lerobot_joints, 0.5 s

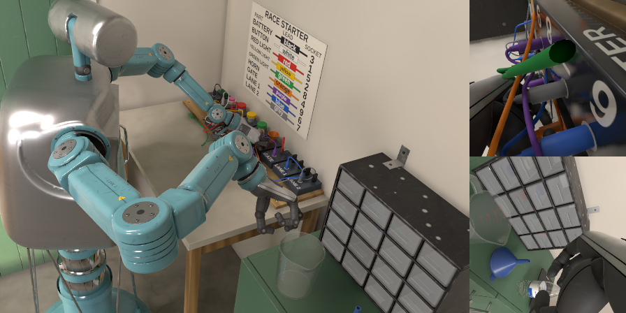R joints 126 68 -111 126 56 -85 43, 477 -370 296, 4 -50 -87, 100 9 0, 12, tips 17 28 107, 17 66 108, 7 43 74. L joints 80 49 -115 73 -59 -18 89, 665 350 54, 76 34 -55, -46 89 -8, 0, tips 16 -36 106, 19 -56 109, 6 -45 63. Torso joints 315. Base. Camera 174 -1029 994, 22 79 -58, 98 -20 9
{"right_j1.pos": 125.9, "right_j2.pos": 68.3, "right_j3.pos": -110.7, "right_j4.pos": 126.4, "right_j5.pos": 56.1, "right_j6.pos": -85.4, "right_j7.pos": 42.8, "right_grip.pos": 13, "right_thumb_x.pos": 17.2, "right_thumb_y.pos": 27.8, "right_thumb_z.pos": 106.6, "right_index_x.pos": 17.3, "right_index_y.pos": 66.5, "right_index_z.pos": 107.8, "right_middle_x.pos": 6.6, "right_middle_y.pos": 43.1, "right_middle_z.pos": 73.7, "left_j1.pos": 80.3, "left_j2.pos": 49.0, "left_j3.pos": -114.6, "left_j4.pos": 72.7, "left_j5.pos": -59.1, "left_j6.pos": -17.5, "left_j7.pos": 89.3, "left_grip.pos": 0, "left_thumb_x.pos": 16.4, "left_thumb_y.pos": -35.5, "left_thumb_z.pos": 106.5, "left_index_x.pos": 18.6, "left_index_y.pos": -56.2, "left_index_z.pos": 109.3, "left_middle_x.pos": 6.3, "left_middle_y.pos": -45.3, "left_middle_z.pos": 63.0, "t1.pos": 314.8, "forward.pos": 0.0, "left.pos": 0.0, "turn_left.pos": 0.0}

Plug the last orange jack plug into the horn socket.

{"right_j1.pos": 125.9, "right_j2.pos": 68.2, "right_j3.pos": -110.7, "right_j4.pos": 126.3, "right_j5.pos": 56.1, "right_j6.pos": -85.4, "right_j7.pos": 42.9, "right_grip.pos": 13, "right_thumb_x.pos": 17.1, "right_thumb_y.pos": 27.7, "right_thumb_z.pos": 106.6, "right_index_x.pos": 17.1, "right_index_y.pos": 67.1, "right_index_z.pos": 108.1, "right_middle_x.pos": 6.6, "right_middle_y.pos": 43.1, "right_middle_z.pos": 73.8, "left_j1.pos": 80.2, "left_j2.pos": 49.0, "left_j3.pos": -114.6, "left_j4.pos": 72.7, "left_j5.pos": -59.2, "left_j6.pos": -17.5, "left_j7.pos": 89.4, "left_grip.pos": 15, "left_thumb_x.pos": 17.9, "left_thumb_y.pos": -25.7, "left_thumb_z.pos": 107.1, "left_index_x.pos": 17.3, "left_index_y.pos": -66.9, "left_index_z.pos": 107.5, "left_middle_x.pos": 6.3, "left_middle_y.pos": -43.0, "left_middle_z.pos": 72.9, "t1.pos": 314.8, "forward.pos": 0.0, "left.pos": 0.0, "turn_left.pos": 0.0}
